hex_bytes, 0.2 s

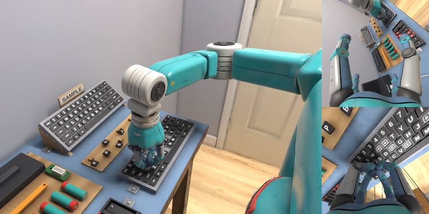R -26 460 422, 1 100 -1, 89 -1 -45, 4, tips 0 -9 121, 10 0 122, 0 8 121, -9 0 122. L -214 240 128, 12 53 84, 89 31 -33, 126, tips 0 73 123, 73 0 123, 0 -73 123, -73 0 123. Base. Camera 501, 1 58 82, 100 -2 0

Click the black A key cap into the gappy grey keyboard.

7FE805800807806807FED800800800800800800800800800800800800800800800800800800000800800800800800800800800800800800800800800800
